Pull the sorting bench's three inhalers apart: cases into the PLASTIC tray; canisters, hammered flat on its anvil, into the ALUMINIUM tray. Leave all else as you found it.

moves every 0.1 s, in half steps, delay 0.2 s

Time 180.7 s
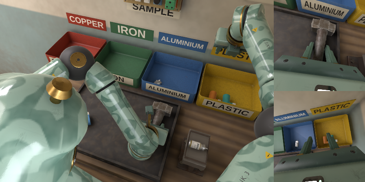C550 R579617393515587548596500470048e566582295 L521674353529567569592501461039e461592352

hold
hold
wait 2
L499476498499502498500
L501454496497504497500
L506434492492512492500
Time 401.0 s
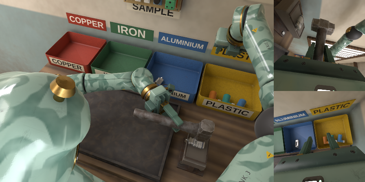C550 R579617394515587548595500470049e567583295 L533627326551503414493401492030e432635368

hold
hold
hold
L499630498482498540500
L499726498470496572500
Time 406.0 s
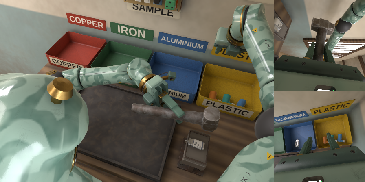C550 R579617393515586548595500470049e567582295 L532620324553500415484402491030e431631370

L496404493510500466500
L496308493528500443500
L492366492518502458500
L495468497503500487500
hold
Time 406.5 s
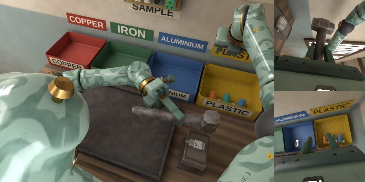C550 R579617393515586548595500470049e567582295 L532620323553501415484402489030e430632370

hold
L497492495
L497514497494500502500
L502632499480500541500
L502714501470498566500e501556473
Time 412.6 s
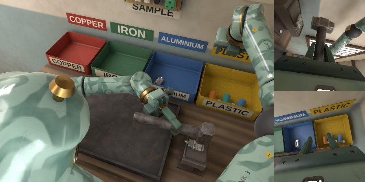C550 R579617394515587548595500470049e567583295 L532628324550499414491400496030e431635368

Le502502499
L499492498
L499514496497500503500
L501630504482500540500
L502710508472498567500
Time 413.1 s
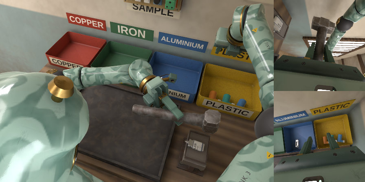C550 R579617393515586548595500470049e567582295 L531620323550499413483402491030e431630370

L500538500494498510500
L495328491524500442500
L494322487525500446500
L492428492
L498492501501500496500
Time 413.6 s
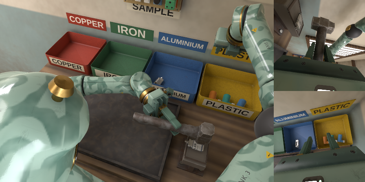C550 R579617394515587548595500470049e567582295 L532628324550499414491400496030e431634369

hold
L499516498494500502500
L501630504480500541500
L503714512470498566500
L501540504492498508500
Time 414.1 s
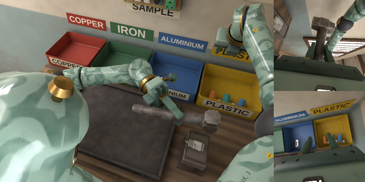C550 R579617393515586548595500470049e567582295 L531622323550500413485402491030e431631370

L495328491521500440500
L493322488522500444500
L492426492508500475500
hold
hold
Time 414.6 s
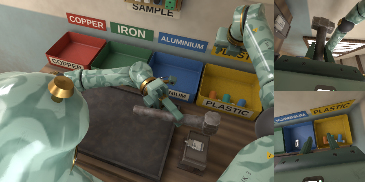C550 R579617393515586548595500470049e567582295 L531621323550499413484402492030e431631369

hold
hold
L497492497
L499492496
hold
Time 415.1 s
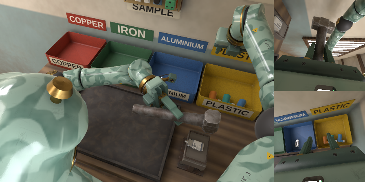C550 R579617393515586548595500470049e567582295 L531620323550499413483402492030e431631369

hold
L498494499
hold
L499568502491500519500
L501702510476498564500
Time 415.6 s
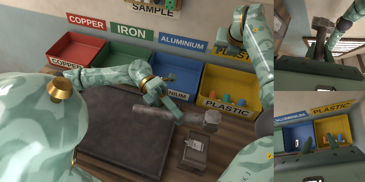C550 R579617393515586548595500470049e567582295 L531620323550499413483402492030e431631369

L498648507481498546500
L495412497510500466500
L494310491528500441500
L491364488515502455500
L495472495
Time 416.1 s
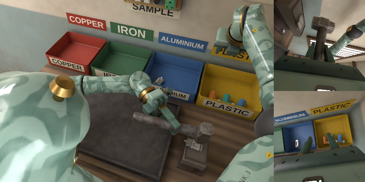C550 R579617394515587548595500470049e567583295 L531628325551501414492400494030e430636368

L501494502
hold
L497494497503498497500
L496502501508494500500
L496512509515490502500
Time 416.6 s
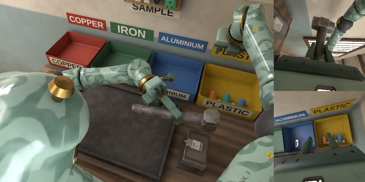C550 R579617393515586548595500470049e567582295 L531621324551500414483402490030e430631370

L495518514522486506500
L493520514527484507500
L494522516529484507500
L493524519529486507500
L491522519529484509500
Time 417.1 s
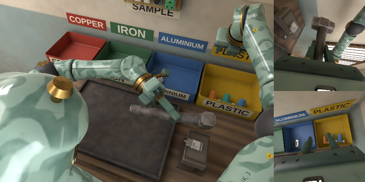C550 R579617393515586548595500470049e567582295 L530627327560523423496405468030e425624374

L491522519527482509500e483434513
L489522520527482507500e484432509
L489524520525482510500e490438503
L489522520525482510500e498436499
L489522520525480510500e502432493
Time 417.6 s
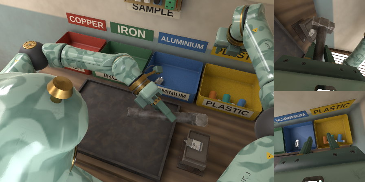C550 R579617393515586548595500470049e567582295 L528635333566551444516418444030e420606377

L491520519525480510500e509430487
L492516517525480510500e519424478
L493518514525480510500e528426472
L493514514525480510500e531432467
L496514516525478510500e538442463
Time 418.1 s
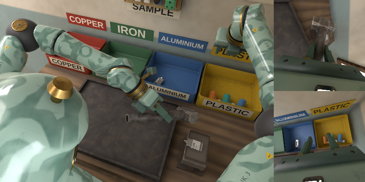C550 R579617393515586548595500470049e567582295 L526644339565571474540438432030e422585374

L498514515527478507500e540452463
L497514513528478505500e544468463
L497514513528476503500e545478465
L497516513527474501500e547488467
L496518509525474500500e549494466
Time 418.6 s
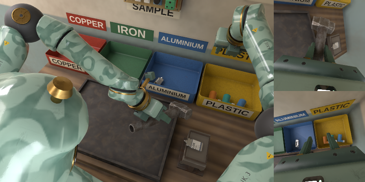C550 R579617393515587548595500470049e567582295 L525650343559580507561461430030e432570364

L496518507525474500500e552498463
L494518510525474500500e558502455
L492520510525472500500e560506453
L490524511525472502500e563512448
L489526511526474503500e560526455
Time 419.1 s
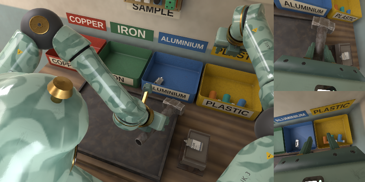C550 R579617393515586548595500470049e567582295 L524657346551577540578478442030e447567354

L487530514527476507500e555542467
L487534512525478510500e552550470
L488536509521482509500e545554476
L493532504514488505500e529550492
L494526502509494502500e516542500
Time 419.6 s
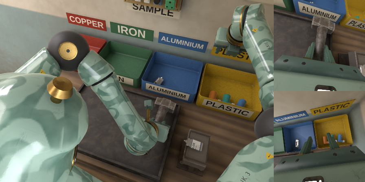C550 R579617393515587548595500470049e567583295 L521667350532568566591496459030e462575344

L494518500e511532501
L498512501507500502510e508518498
hold
hold
hold
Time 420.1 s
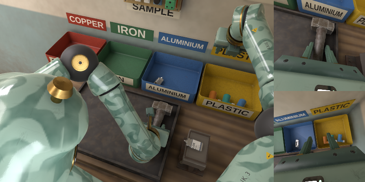C550 R579617393515586548595500470049e567583295 L521673351528565571593501463040e465585345

L498500499500500500500
hold
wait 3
L500500500
L501502504
hold
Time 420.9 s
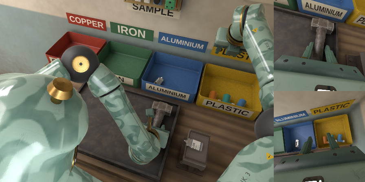C550 R579617393515586548595500470049e567583295 L521673351528565571593501463040e466585344

hold
hold
L496482493e492494508
L496464485500502500500e485486514
L500448475499512502500
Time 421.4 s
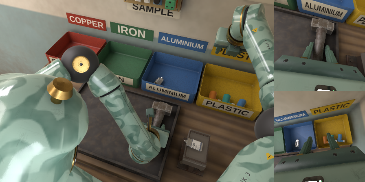C550 R579617393515586548595500470049e567583295 L521673351528565571593501463040e466586345

L507442471497524505500
L516448475495530505500
L522462480493534504503
L523472486491536505500
L523476486491536506500
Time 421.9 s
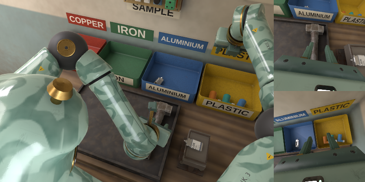C550 R579617393515586548595500470049e567583295 L523660345538568563584503446042e460578348

L524476483493534506500
L524476483493536504500
L524480481495536503500
L523482479497536505500
L525480477497536505500
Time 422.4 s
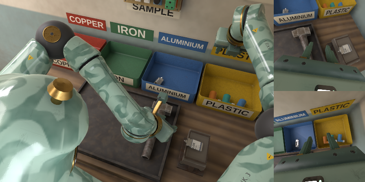C550 R579617393515586548595500470049e567583295 L530654341552574542561502421043e452575355

L524482475498536507500
L522484473498538507500e491494505
L520486474497536505503e493496504
L517486477495536505500e492504508
L515488477493536506500
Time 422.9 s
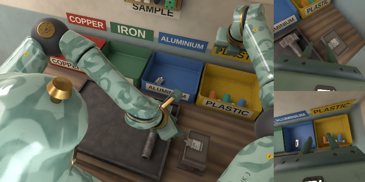C550 R579617393515586548595500470049e567582295 L536649334559578521530502405043e448575358

L513488480495536505500
L513490480497538503500
L513490478498538501500
L511490480500536500500
L513490478502536501500
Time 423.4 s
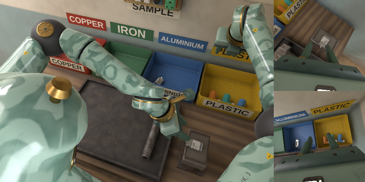C550 R579617393515586548595500470049e567582295 L540646328558581497496499400046e446578360

L513490478502536501500
L509492481502530499500
L505494488500522500500
L502496491
hold
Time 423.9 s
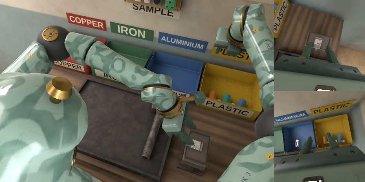C550 R579617393515586548595500470049e567582295 L544644323554582480466500406046e448583362

hold
hold
L504512501502502499500
L509524502502502499497
L515540502
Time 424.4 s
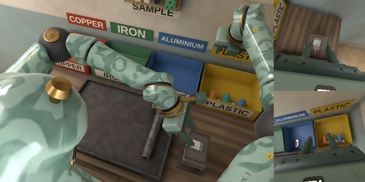C550 R579617393515586548595500470049e567582295 L544644322554582478463500407046e448584362

L521548501502502499500
L518544497
L512532497
L508520498
L503512497
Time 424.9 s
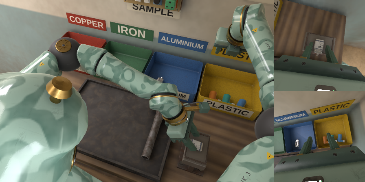C550 R579617393515586548595500470049e567582295 L548655323553582478461501408043e453591360

hold
L500500500
L500500500501500502460
L500500500501500502460
L500500500500500500469
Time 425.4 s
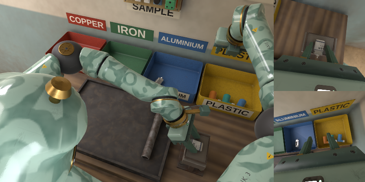C550 R578617393515586548595500470049e567582295 L549657322553582478461501408040e454593359

hold
hold
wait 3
L499482502500498500500
L497464511500494500500
L491460537501484502500
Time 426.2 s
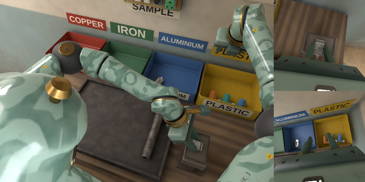C550 R579617393515586548595500470049e567582295 L549657322553582478461500408031e454593359

L485468562499472504500
L481482577497466505500
L481492584498464507500
L481496586498464509500
L481496586500464506500
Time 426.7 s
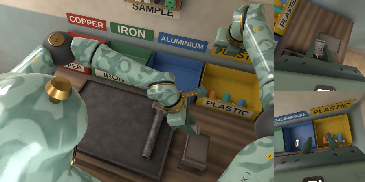C550 R579617393515586548595500470049e567582295 L547650335554583488480499402031e449586362

L481496584500464506500
L480496582500464506500
L480496580500464506500
L480494580500464506500
L477494578500464506500
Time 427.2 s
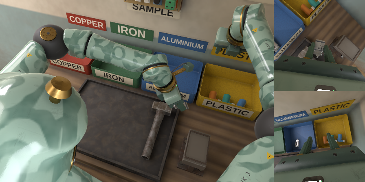C550 R579617393515586548595500470049e567582295 L542649359549587504514497401031e444583364

L475494577500462506500
L475494577499462504500
L474494575499464504500
L472494574501464504500
L472494572501464504500
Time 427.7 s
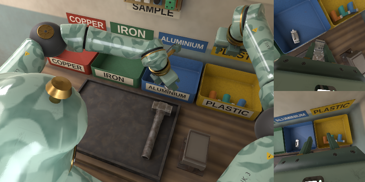C550 R579617393515586548595500470049e567582295 L536648381540589519548497412031e442582365

L472494572501464504500
L475496569501464502500
L480498555501470502500
L483498538501480502500
L491498519502490501500
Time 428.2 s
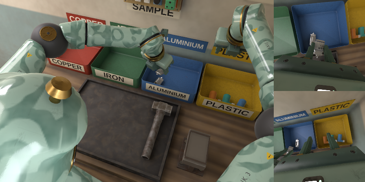C550 R579617393515586548595500470049e567582295 L528647401529591531575499434031e443583365

hold
hold
L499498498500500500500
L500500500
L500514500
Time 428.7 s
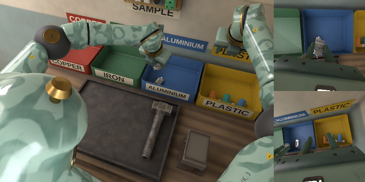C550 R579617393515586548595500470049e567582295 L526647406525591535581500441031e445584364

L499530502
L500550506
L500566508
L500568506
L499560504
